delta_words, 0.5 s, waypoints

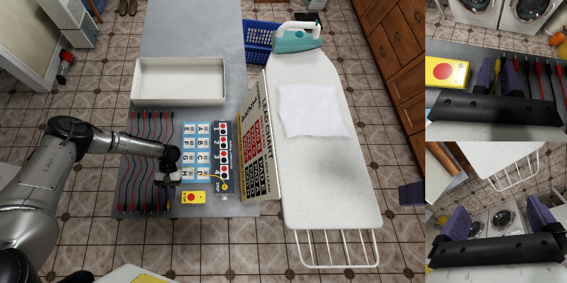R 416 373 19, 0 100 0, 96 0 -30, 94. L -176 796 73, -1 45 -89, -100 0 1, 20. Head 17 69. Camera 850, 0 93 36, 100 0 0

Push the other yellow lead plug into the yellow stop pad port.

R right 0 L down 7 tipaway 0 E501500
